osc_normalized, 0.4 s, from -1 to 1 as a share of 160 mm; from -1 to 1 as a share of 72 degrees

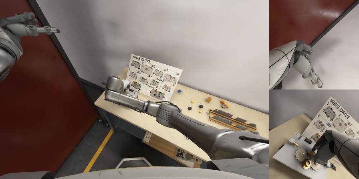R 644 50 114, -2 -2 -100, 86 -51 0, 6, tips 16 34 134, 17 63 136, 7 48 68, -11 46 60. L 552 291 634, 83 -56 -10, -56 -82 -7, 104, tips 9 10 133, 25 -112 135, 6 -113 135, -11 -113 131. Base. Camera 131 -1 780, 62 -3 -78, -5 -100 0

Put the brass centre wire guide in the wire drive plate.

[0.000, 0.000, 0.093, 0.000, 0.000, 0.000, 0.81, -0.001, -0.018, 0.000, -0.002, 0.026, -0.004, 0.000, 0.000, 0.000, 0.000, -0.003, 0.011, 0.000, 0.000, 0.000, 0.000, 0.000, 0.000, -1.00, 0.000, 0.000, 0.000, 0.000, 0.000, 0.000, 0.000, 0.000, 0.000, 0.000, 0.000, 0.000, 0.000, 0.000, 0.000]
